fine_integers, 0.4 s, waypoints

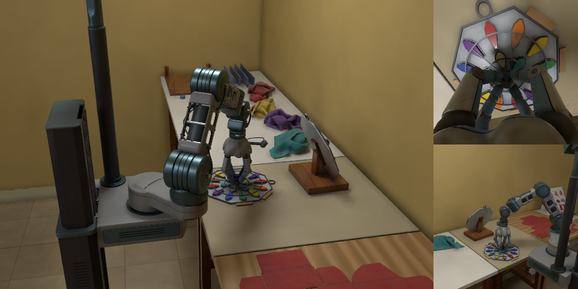R 390 201 46, 0 0 -100, -89 -46 0, 27, tips 0 -22 158, 25 0 158, 0 24 158, -22 0 158. Base. Camera 20 -1304 884, 17 89 -42, 98 -19 0
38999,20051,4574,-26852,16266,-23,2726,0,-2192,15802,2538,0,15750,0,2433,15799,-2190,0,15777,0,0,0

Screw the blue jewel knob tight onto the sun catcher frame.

39014,20023,4518,-16662,26616,-42,936,0,-1077,15236,888,0,15011,0,682,15010,-735,0,15023,8,0,-3
